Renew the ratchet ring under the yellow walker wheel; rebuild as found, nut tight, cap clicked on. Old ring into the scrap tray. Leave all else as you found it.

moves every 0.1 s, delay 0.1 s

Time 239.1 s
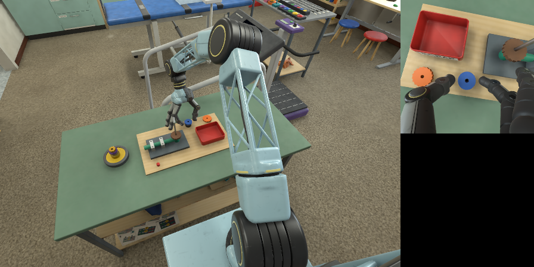C550 R485688437519589459412497453056t500459676i530613666m500538678r470612667e524562386 E480550

R500453500i500508494r500509493
R499443498i500505496m500501500r500505496
R498438496r500503497
R494440489499494500500
R489444479499484500500
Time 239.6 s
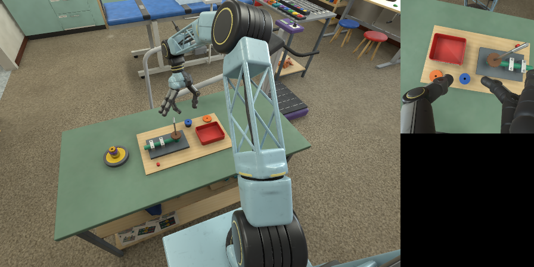C550 R484663436519589459412497453062t500456676i530624657m500542678r470623658e526549379 E480550

R482455466499472500500r500504496e495467471
R477467455499462500500r500503497
R476486451499460500500
R477504454499467499500
R482525464499478499500r500503497
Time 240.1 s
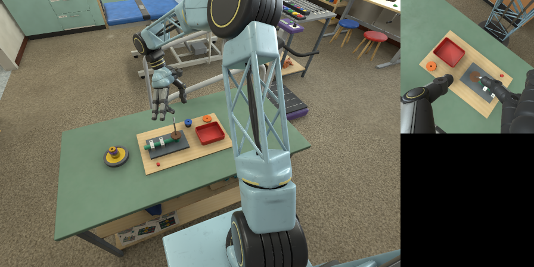C550 R475646417537589475450496414062t500456676i530624657m500542678r470620661e523533364 E480550

R488544476499490500500
R493555486r500503497
R497557494r500503497
R499547499r500503497
R501534500r500507494
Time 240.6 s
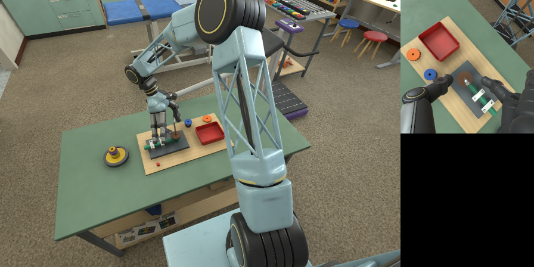C550 R471669408541589479462496408062t500456676i530624657m500542678r470618663e517537366 E480550

R500518500
R500509500r500508493
R500503500r500503497
hold
hold
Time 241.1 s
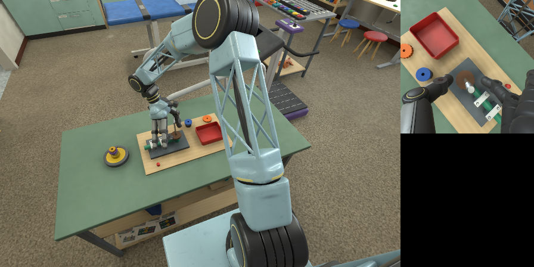C550 R471677408541589479462496408062t500456676i530624657m500542678r470625657e515542370 E480550

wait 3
R500500500
hold
hold
R500507501
R501514502
R501518502
R500516500
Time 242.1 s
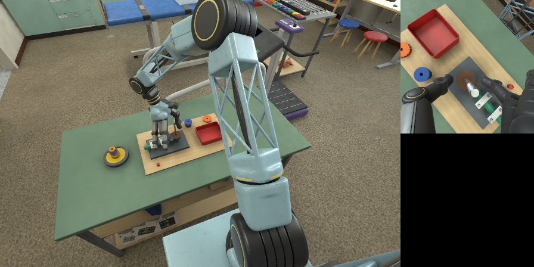C550 R471680408541589479462496408062t500456676i530624657m500542678r470625657e515543371 E480550

R500512499
R500508500
R500505500
R500502500
hold
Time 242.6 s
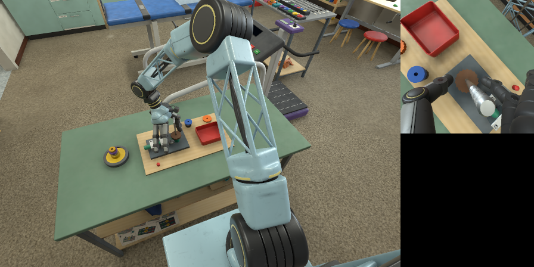C550 R470685408541589479462496408062t500456676i530624657m500542678r470625657e513547374 E480550

hold
Rt500501500m500498500
Rt500505500m500495500
hold
Rt500505500m500495500
Rt500505500m500495500
Rt500505500m500495500
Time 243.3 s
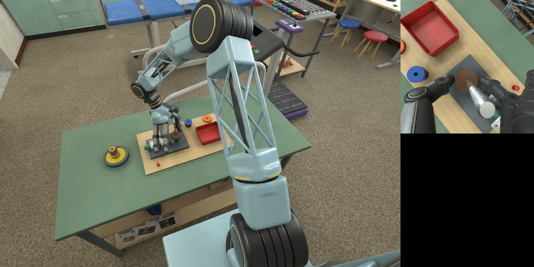C550 R471685408540589479462496408054t500460676i530624657m500537678r470625657e513547374 E480550

Rt500505500m500495500
Rt500501500m500497499r500499501
Rt500505499i500495504m500491498r500495504
Rt500509498i500493506m500485496r500493506
Ri500492506r500492506
R500498500t500511497i500492506m500485496r500492506
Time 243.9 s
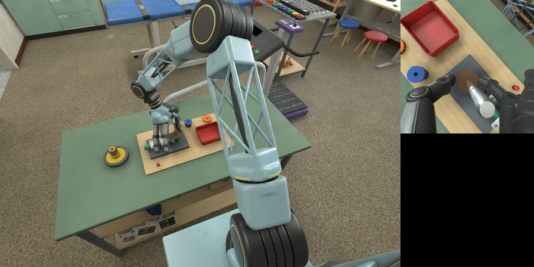C550 R471685408540589479462496408047t500463676i530621660m500533678r470621660e513547374 E480550

R500495500i500492506r500492506
R500485500i500492505r500492505
R500475500t500510498i500492505r500492505
R500461500i500492505r500492505e511482487
R500451500i500492505r500492505e512478483
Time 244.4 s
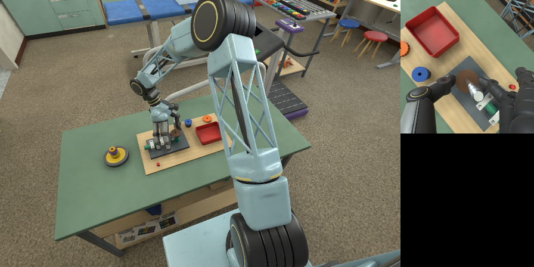C550 R471680408540589479462496408046t500464675i530608669m500533678r470608669e514544372 E480550

R501445500i500492505r500492505
R500444500i500493504r500492504
R500448500
R501454500499501500500
R506470501
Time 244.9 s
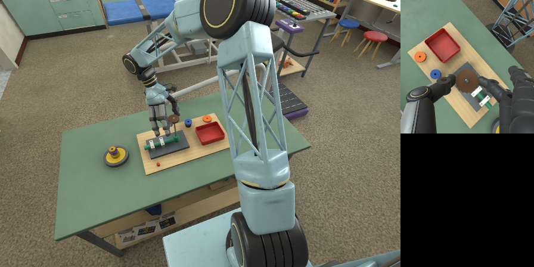C550 R471654408540589480462496408046t500464676i530598676m500533678r470597676e520531361 E480550

R514488503499502499500
R525508506499503499500
R534521507500504500500
R541528508500505500500
R544530509500505500500
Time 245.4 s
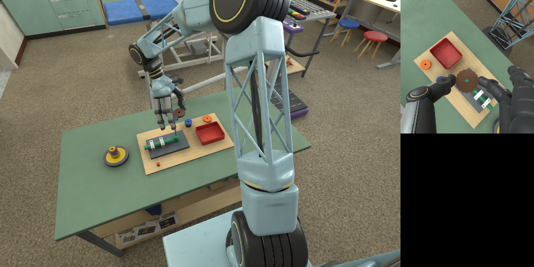C550 R480650410539589477458495409046t500464676i530597676m500533678r470596676e525528359 E480550

R546532510500505500500
R546532510500504500500
R546531510500504500500
R545531509501505500500
R540531508501504500500
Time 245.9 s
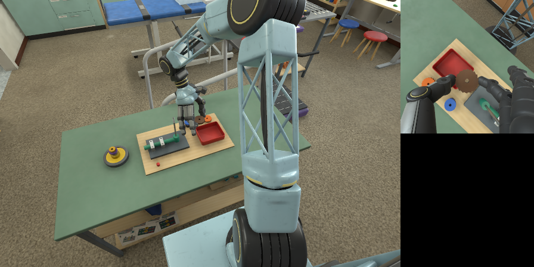C550 R502666415537589473451495413046t500464676i530597676m500533678r470596676e534532364 E480550

R533530507501503500500
R519526504500502500500
R508521501
R500512500
R499506499
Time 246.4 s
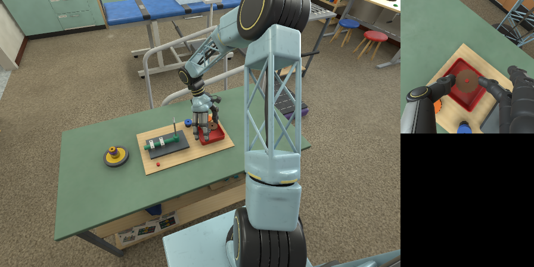C550 R516680417536589472446495416046t500464676i530597676m500533678r470596676e539538369 E480550

hold
R500500500
hold
hold
hold
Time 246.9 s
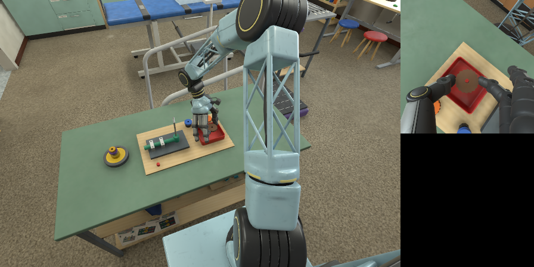C550 R516681417536589472446495416046t500464676i530597676m500533678r470596676e539538370 E480550

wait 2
R501506501e503505504
R502513502
R502520502
R501522501
R500522500
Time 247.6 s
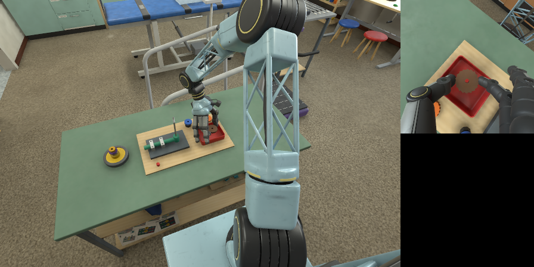C550 R516686418536589472446495416046t500464676i530597676m500533678r470596676e540541373 E480550

R500519500
R500514500
R500509500
R501506500
R500506499
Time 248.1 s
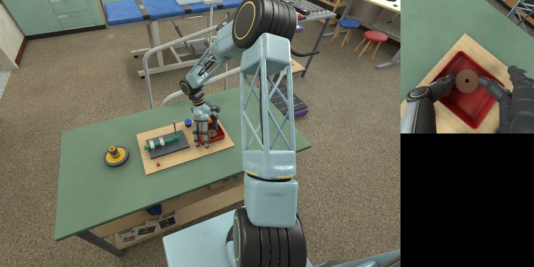C550 R516694418536589472446495416046t500464675i530597676m500533678r470596676e539546377 E480550

hold
R500505499
hold
hold
Rt500504499m500492498r500499500
R500504499t500499500m500499500r500499500
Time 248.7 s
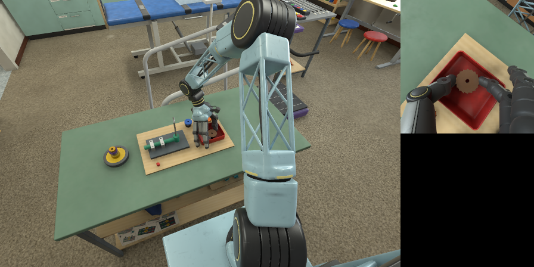C550 R516694418537589473446497416046t500465675i530597676m500534678r470596676e538546377 E480550

Rm500501500r500501500
Rr500501500
Rt500498501
R500503499m500500499
R500502499t500496501m500501500
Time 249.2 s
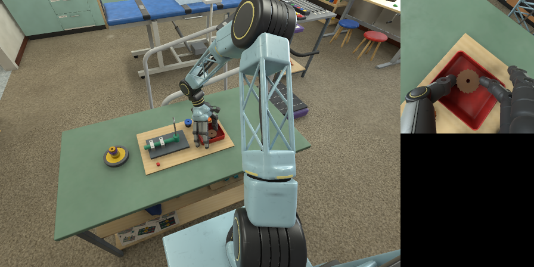C550 R516694418537589473446497416049t500464675i530597676m500537678r470596676e538546377 E480550

R500499500t500495501m500501500
R500490500
R500480500t500495500
R500470499t500499500i500512494r500511494
R501468499i500516490r500517490
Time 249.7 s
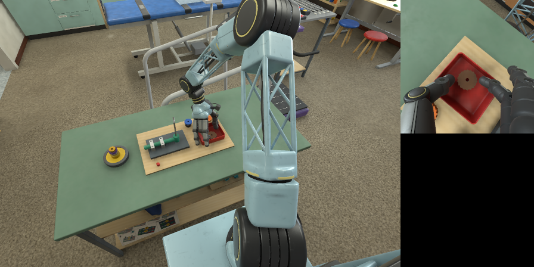C550 R516689418536589472446495416055t500459675i530597676m500537678r470597676e539544375 E480550

R501475500i500514491r500521486
R500484500i500514489r500516489
R499493500i500516487r500511492
Ri500513489r500506495
R500500500i500509493r500503497
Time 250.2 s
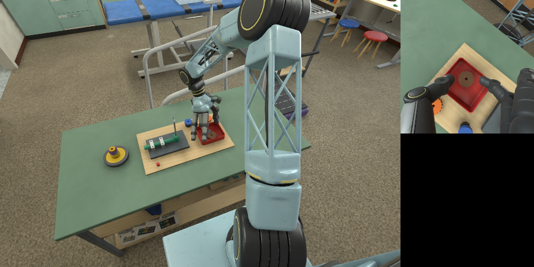C550 R516679418536589472446495416055t500460675i530619662m500537678r470622659e540538370 E480550

Ri500505496
hold
Rt500497502m500503501
Rt500485505i500501499m500516504
Rt500466505m500534504
Rt500456500m500544500
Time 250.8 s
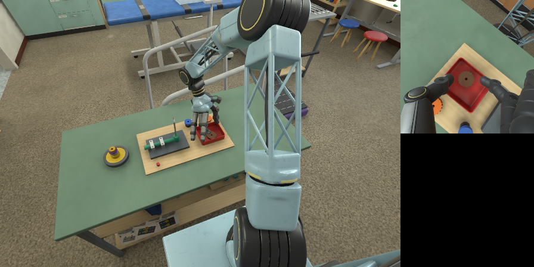C550 R516680418536589472446495416064t500455677i530624657m500543680r470624657e540538370 E480550

Rm500536496
hold
Rt500489496
Rt500493497
Rt500495498
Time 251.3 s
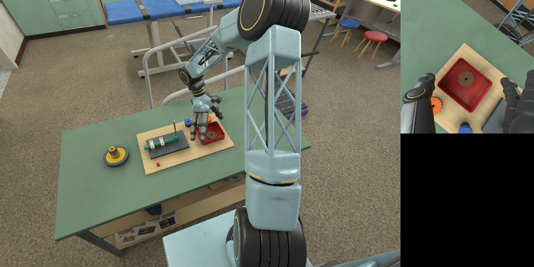C550 R516680418536589472446495416152t500412678i530625657m500590679r470624657e540538370 E480550

R500500504500502500500t500501499m500497500
R499501510500507500500t500506500m500494500
R498502516500513500500t500509500m500491500
R499502518500518499500t500510499m500490499
R499502518500520499500t500509499m500490499
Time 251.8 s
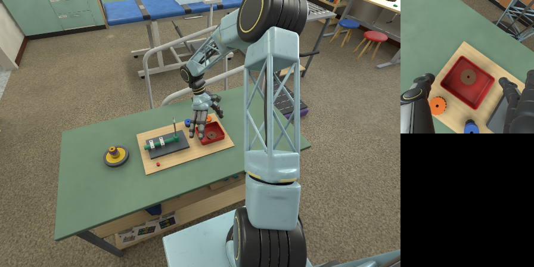C550 R516680421533589469439495421145t500415676i530625657m500583679r470624657e540540372 E480550

R499502517501521500500t500508499m500490499
R498502517501520500500t500506500m500490500
R499502517501520499500t500506500m500490500
R499503518501520499500t500507500m500489500
R499503517500520499500t500508500m500489500
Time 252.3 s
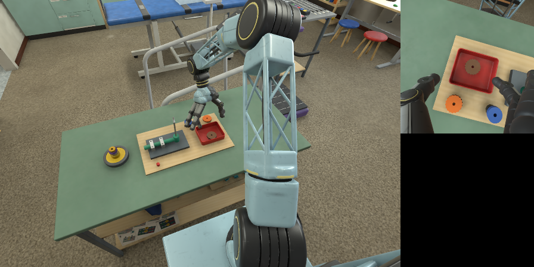C550 R515681430521589460415497448117t500426676i530625657m500567678r470624657e541547378 E480550

R499502517500520500500t500508500m500489500
R499502517501521500500t500508500m500489500
R499502517501521499500t500509500m500489498
R499501517500520499500t500509500m500489493
R499503517500520499500t500509500m500490490
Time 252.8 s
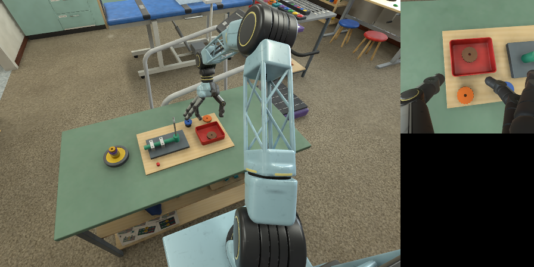C550 R514682438508589455402498478092t500436676i530625657m500551678r470624657e543553382 E480550

R499504517500520499500t500509500
R499507514501520500500t500509500
R499511512500520500500t500510495
R501512509500517500500t500510490m500500499
R500513505500511500500t500505497i500499501m500498499
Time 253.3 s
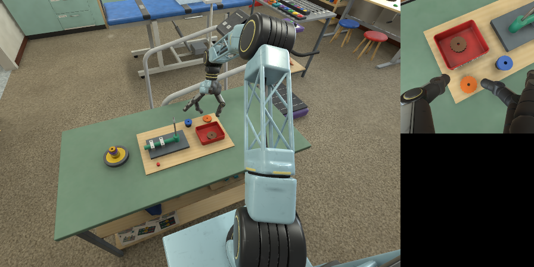C550 R513685446492589455402500517066t500451675i530625657m500539668r470624657e545559385 E480550

R499511502t500502503i500496503m500494498r500497503
R499506500501502501500t500501497i500499500m500501500r500501500
R500502500t500503497i500501499m500499500r500501500
Rt500505496i500498502m500496499r500498502
R500500500t500501496i500502499m500502501r500500499
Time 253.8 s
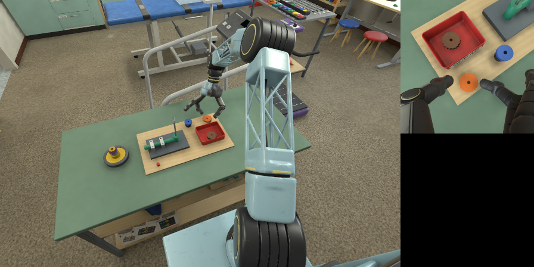C550 R512689448487589456404500528056t500458669i530623658m500537666r470625657e547562387 E480550

Rt500500496m500503501r500501499
hold
Rr500504496
hold
hold
R498500502500504500500r500503498
